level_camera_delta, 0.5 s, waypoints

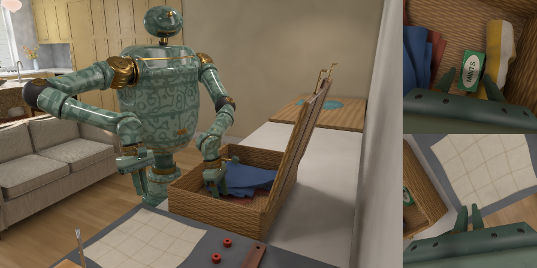R -195 446 823, 16 97 -17, -71 0 -71, 11. L 68 551 963, 23 97 -11, -44 0 -90, 63. Base. Camera 1405, 0 30 95, 100 1 0

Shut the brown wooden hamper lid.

R501500500500500500500 L500492500500499500500 B500500500
